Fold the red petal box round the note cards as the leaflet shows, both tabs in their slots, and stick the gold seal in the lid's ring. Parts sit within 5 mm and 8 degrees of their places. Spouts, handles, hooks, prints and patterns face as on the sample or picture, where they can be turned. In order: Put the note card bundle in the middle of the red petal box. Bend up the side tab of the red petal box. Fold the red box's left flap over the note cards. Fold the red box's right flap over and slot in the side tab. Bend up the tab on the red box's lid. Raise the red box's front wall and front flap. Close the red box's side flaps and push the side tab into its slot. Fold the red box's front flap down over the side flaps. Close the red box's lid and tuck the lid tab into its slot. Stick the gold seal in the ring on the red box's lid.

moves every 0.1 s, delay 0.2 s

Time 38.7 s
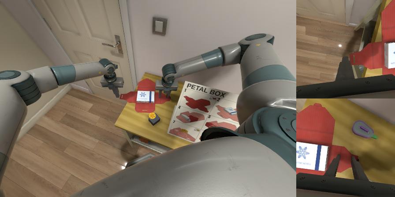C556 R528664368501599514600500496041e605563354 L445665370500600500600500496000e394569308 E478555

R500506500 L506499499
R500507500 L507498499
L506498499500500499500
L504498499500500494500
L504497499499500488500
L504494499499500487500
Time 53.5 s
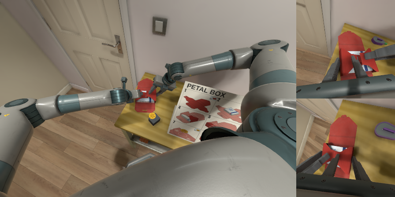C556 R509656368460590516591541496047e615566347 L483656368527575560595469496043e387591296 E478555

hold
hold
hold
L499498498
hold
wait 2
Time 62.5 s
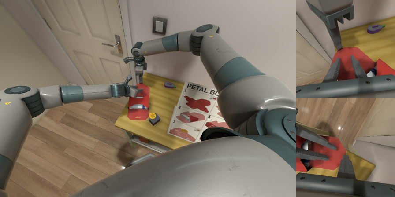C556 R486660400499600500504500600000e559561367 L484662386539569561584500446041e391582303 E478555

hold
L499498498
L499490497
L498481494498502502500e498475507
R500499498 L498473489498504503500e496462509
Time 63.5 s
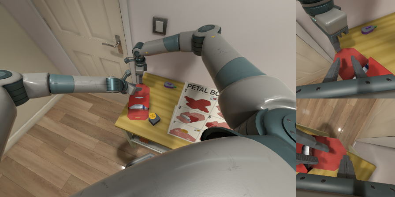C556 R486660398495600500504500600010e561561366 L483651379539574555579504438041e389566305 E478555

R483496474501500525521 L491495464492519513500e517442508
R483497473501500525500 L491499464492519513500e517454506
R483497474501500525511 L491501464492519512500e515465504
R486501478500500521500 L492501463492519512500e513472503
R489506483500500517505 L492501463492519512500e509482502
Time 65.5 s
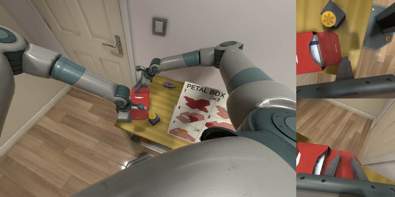C556 R475663384446584502504500600041e587573360 L472662320500600500496500400000e406540315 E478555

hold
hold
R500505498 L500502502
R499507499 L500501505
L500501507
L500501508502500500500
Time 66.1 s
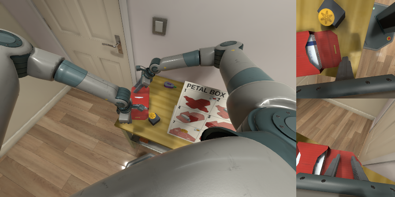C556 R475663384446584502504500600041e587573360 L472665320500600500496500400000e407543316 E478555

L499500506507500500500e493507498
L499498504512500499500e486515495
R500507498 L500496504513500499500e485515495
L500493504510500499500e489508496
L500488505e495496498
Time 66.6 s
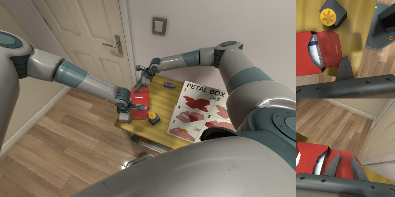C556 R475663384446584502504500600041e587574360 L472664322500600505496505400000e405545316 E478555

L500485507e499488499
L500481509499500500500
L500479512496500500500
L500479514494499500500
L500481514493499500500
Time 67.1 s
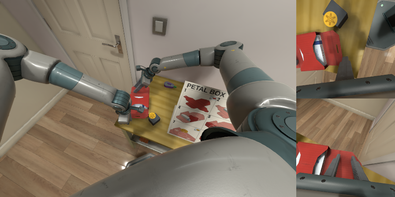C556 R475663385446584503504500600041e587574360 L472661323500599512496512401000e403544315 E478555

L500485505493500500500
L499491493494500500500
L499504484
L499517481
L499528485e503522503
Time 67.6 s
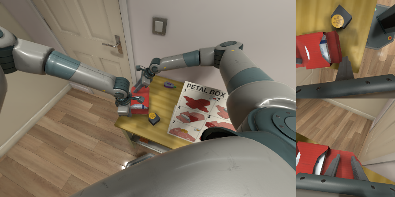C556 R475663384446584502504500600041e587574360 L472654326500600501496501400000e403538314 E478555

L500530490e507523504
L500522497e505516503
L500511501e502509501
L500500503
L500493504
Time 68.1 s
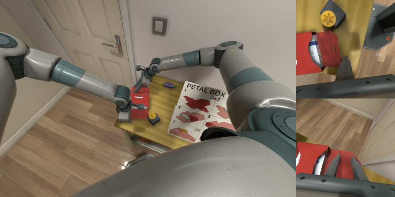C556 R475663384446584502504500600041e587574360 L472663321500600500496500400000e404545315 E478555

L500487505
L500486505501500499500
L500486506503500497500
L499486507506500494500
L499484510509501490500
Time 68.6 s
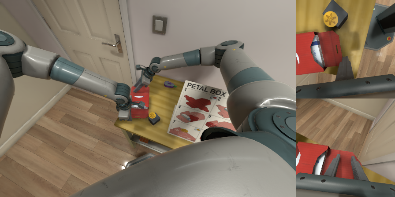C556 R475662384446584502504500600041e587573360 L472660323500600501496501400000e404542315 E478555

L499483512511501487500
L500482513513502485500
L500484514515502484510e457509477
L500488513515503484509
L499492512516504483510
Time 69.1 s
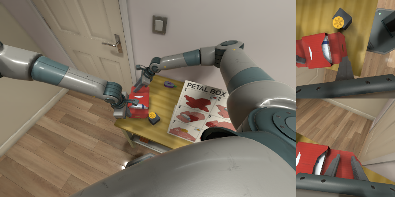C556 R475662384446584502504500600041e587573360 L472653327514598513496513401000e393540310 E478555

L498498511515505483500
L497501511516505483512
L497505512516506484500e457552458
L497508512516506485511e461557455
L497510515514506487500e470554459
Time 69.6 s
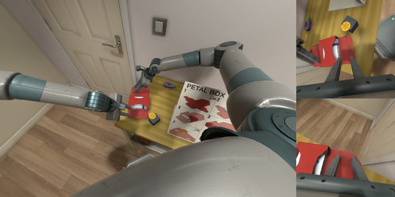C556 R475663384446584502504500600041e587574360 L472652332537588531496535406033e374553297 E478555

L497509518511505490500e480545467
L498506518507504493500e490529480
L500502516504502496490e498516492
L501498513e501504500
L501497510501500500486
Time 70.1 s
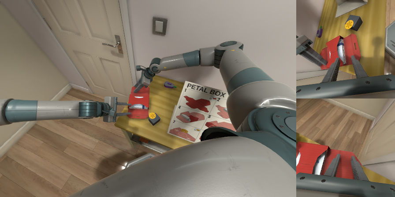C556 R476663384446584502504500600041e587574360 L471655339554573542496552415044e363572283 E478555

L500500506
L500504503
L500505500
hold
L500501499
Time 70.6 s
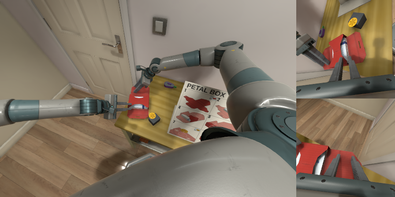C556 R475663384446584502504500600041e587574360 L471655343555572543496553416019e363573283 E478555

hold
hold
L500496499
L500492498499499500500
L500491495497499502500
L500495492495498505500
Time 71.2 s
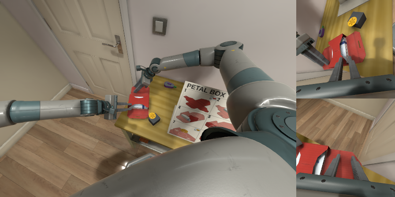C556 R475663384446584502504500600041e587574360 L471656343555572543496554416019e363574283 E478555

L501499486491498509500
L501502482488497513496
L500503479486496515500e527468534
L501503476485496516496
L500503475485495517500
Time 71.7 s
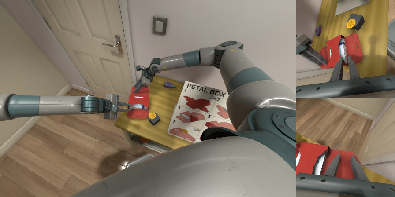C556 R475663384446584503504500600041e587574360 L472654339548579538495546411015e366568288 E478555

L500503475484495517500
L500503475484495517500
L500503475484496517496
L500503476485496517500e545478530
L500504476485496517495
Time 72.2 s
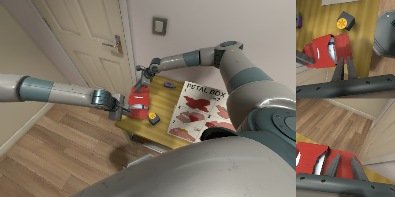C556 R475663384446584502504500600041e587574360 L472656330525594522493524403011e379556301 E478555

L500508481487496515500
L500512486489497512500
L499518494
L499519499
L499512504
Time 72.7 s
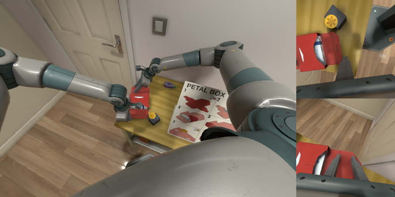C556 R475663384446584502504500600041e587574360 L472658321503600503495503400000e396550312 E478555

L500501506502500498500
L500491509505500494500
L500485510509500490500
L499482513513501487500
L499481516515502484510
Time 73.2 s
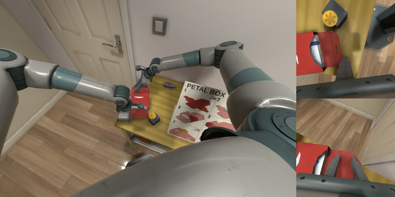C556 R475663384446584502504500600041e587574360 L472662322502600502496502400000e397553312 E478555

L499483516517503483506
L499486515517503482514e454517467
L498490513517504482500e453522463
L498493513517505482520e456529460
L497497514517506482500e459532458
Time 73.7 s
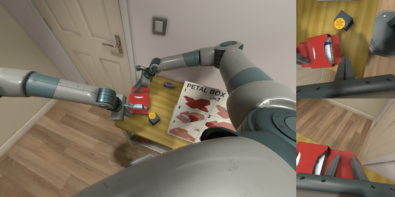C556 R475663384446584503504500600041e587574360 L472655328523595521496522403009e381556302 E478555

L497500515517507483513
L497502519516507485500
L498504522514506487500
L499504522510504492500
L499502519505502496493
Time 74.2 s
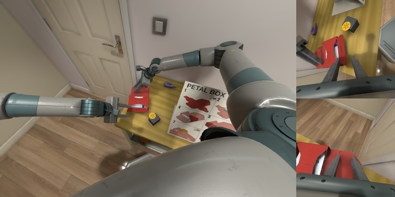C556 R476663384446584503504500600041e587574360 L472654334548579538496546411042e365568286 E478555

L500499517
L500498514501499500478
L500502513
R500508496 L499509510
L499512507501499501500
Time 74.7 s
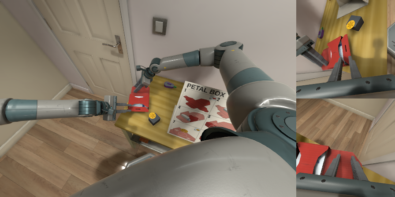C556 R475663385446584503504499600040e587574361 L472654341556572542496552415020e363570284 E478555

hold
hold
hold
hold
L499500503
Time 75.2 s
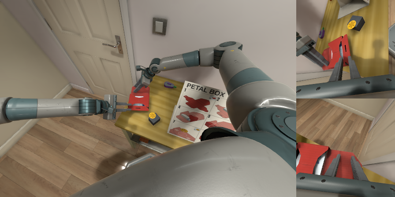C555 R475663386446584503505499600040e587574361 L472654342556572541496552415020e363570285 E478555

L499493497502499502514
L499491493505499501500
L499494488507500501526e489526477
L499500486510500500500e489544467
L499507487511500500500e491552462
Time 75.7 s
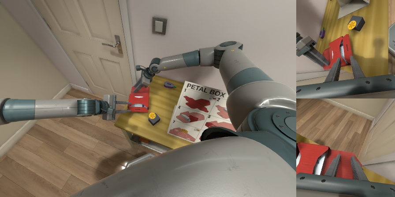C556 R475663384446584503504500600040e587574360 L471652340555571543496554416048e362570282 E478555

L500512494510500499500e496547468
L500512501e501534479
L500507507e503518492
L501501511500500500500e504504503
L501495512496500500500
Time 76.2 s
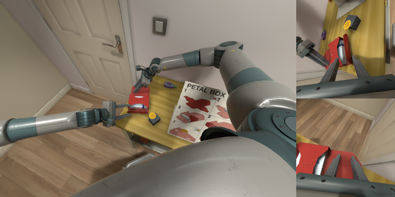C556 R475663385446584503504499600040e587574360 L471656337556565551496563423050e359587270 E478555

L501492513493500500494
L501492513492500501500
L501495513492499501492
L501498509493500501500
L500500505495500500491
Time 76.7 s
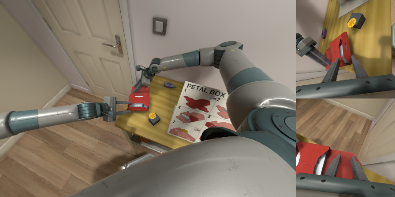C556 R475663385446584503504499600040e587574360 L471654342556569547496558419036e361584275 E478555

L500501502497500500500
L499502502500500500490
L500506502501499500490
L500508502502500500490
hold
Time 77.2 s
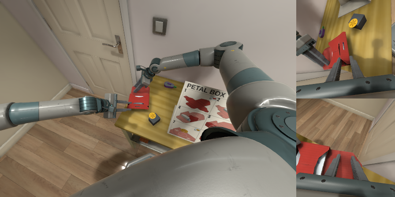C556 R475663385446584503504499600040e587574360 L471654343555572541496552415031e362577280 E478555

L500503503
hold
hold
hold
L500498501
L500497500
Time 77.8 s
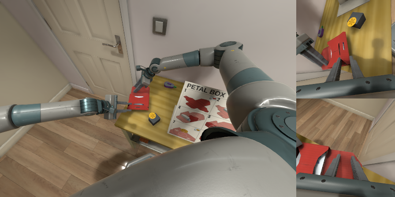C556 R475663385446584503504499600040e587574360 L471657343555572542496552415030e363579280 E478555

L500497506
L501499512
L501503513
L501506513
L500506510
hold
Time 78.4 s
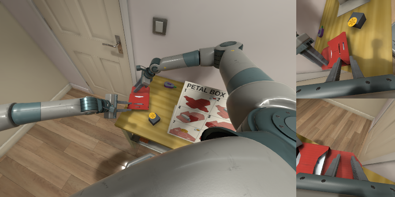C556 R475663386446584504505499600039e587574360 L472656344556573540496551414031e363578281 E478555

L500505504501499501497
hold
hold
hold
hold
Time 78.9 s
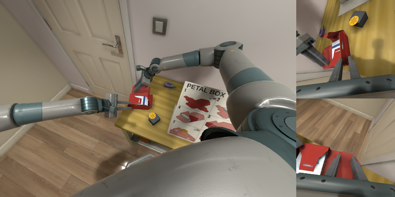C556 R475663386446584504505498600039e587574360 L472657346556571542496553415020e363579281 E478555

hold
hold
R500500500500500500500 L500500500500500500500
hold
hold
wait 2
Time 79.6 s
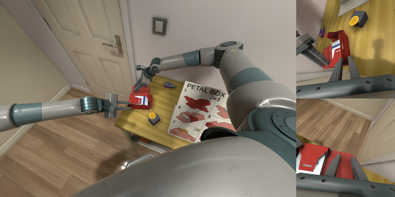C556 R475663386446584504505498600041e587574360 L472656345556571542496553415020e363579280 E478555

R506497498498503499500 L500501500
R512494497497506498497 L500502499
R520489496494512498500 L500504499
R527485496492516497495 L500505497500500500504
R531485495490519497500 L500505496
R533486494489520496500 L500505495500500500507
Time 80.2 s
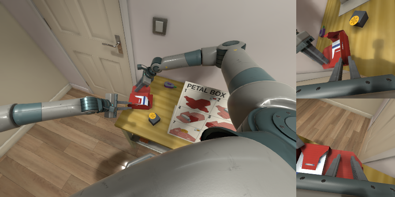C556 R478662385447585504511501599038e590572359 L472656345556571542496553416020e363580279 E478555

R532490492489521496500 L500505495
R531492491489521496500 L500503496500500500503
R530494491489521496500e518491493 L500503496
R530494491489521496500 L500502496499500500504
R530494490488521496500
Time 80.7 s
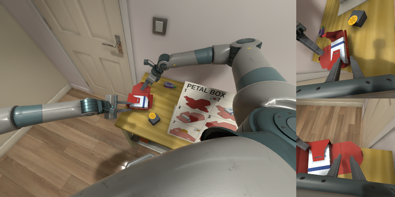C556 R491657383453588506539514591033e600569355 L472658344556571542496554416032e363581278 E478555

R530494490488521496503
R530494490489521496500
R529494490489521496500
R527495489489521496500
R524495487489521496500
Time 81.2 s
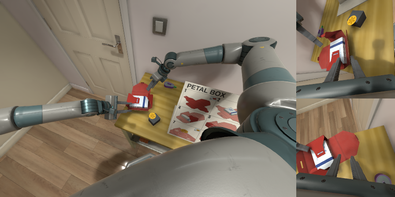C556 R504654379459591504565525572036e608565352 L472658343556571542496553415036e363581278 E478555

R518496482489521496500
R512496477489520496500
R506497473489520497500e502497499
R503497471489521496500
R501497470489521496500
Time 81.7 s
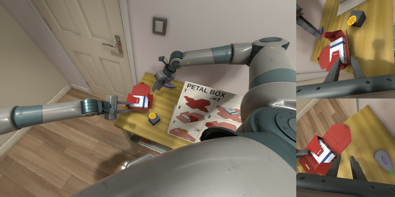C556 R513653374465594501584531545036e614564348 L472658343556571542496553415036e363581278 E478555

R500497470489521496500
R500497470489520496500
R500497472489520497500
R500498476491517497500
R500498481493513498500
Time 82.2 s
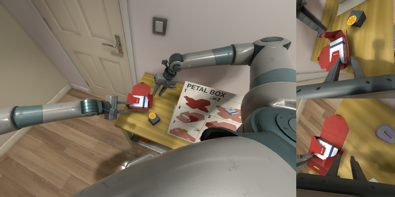C556 R514652362470595496594530513036e614563348 L472658343556571542496553415036e363581278 E478555

R500499488
R499499493498503499500
R500499497
hold
R500499499500500500500
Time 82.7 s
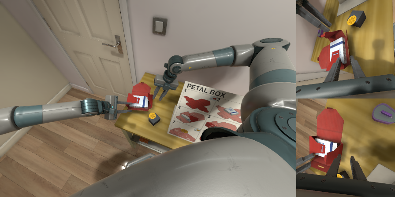C556 R514651355472596492596528494036e614564348 L472658343556571542496553415036e363581278 E478555

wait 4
L500500498
hold
hold
hold
L500499499500499500500
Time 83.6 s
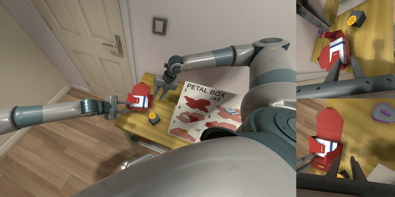C556 R514651355472596492596528493036e614564348 L472659343556571542496553415036e363582278 E478555

L496497499499497499500
L492495498497494497500
L485491497495489494500
L479488495493485492500
L475486494491482490500
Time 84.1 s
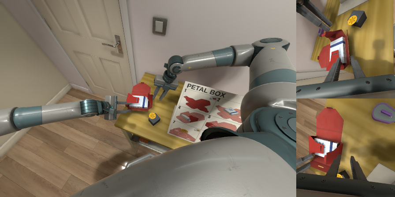C556 R514652355472596492596528493036e614564348 L471658343556571543499552415036e362582277 E478555

L475485495491481490500e484503473
L481489499490480489500
L487493504491480490500
L493496509490480489500
L496497510491480489503
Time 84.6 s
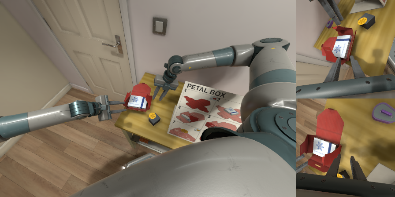C556 R514651355472596492596528493036e614564348 L462653342554569547526540412036e356585266 E478555

L496498511491480489500
L496498510491480490500
L496498511491480490500e508517498
L497498511490480490503
L497498511490480489500
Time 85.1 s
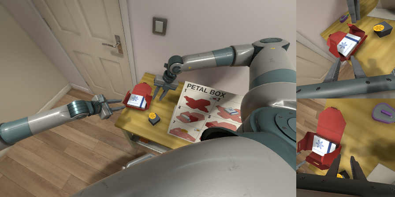C556 R514652355472596492596528493036e614564348 L459652346550568553555522419039e357593262 E478555

L497498510491480489500
L497498510491480489500
L497498510491480490503
L496498511491480490500
L496499510490480490500e510513503
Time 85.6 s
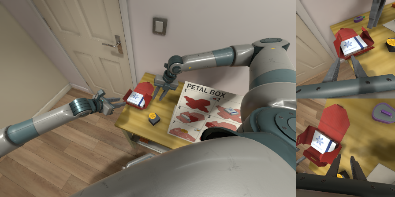C556 R514652355472596492596528493036e614564348 L458652351545569557578501437042e360600261 E478555

L496498510491480489500e510511504
R499499499 L497498510491480489503e511511505
R497500500499500503500 L497498510491480490500
R494502500498500506509 L497498511490480490500
R490504501497500510500 L499499510491481490500
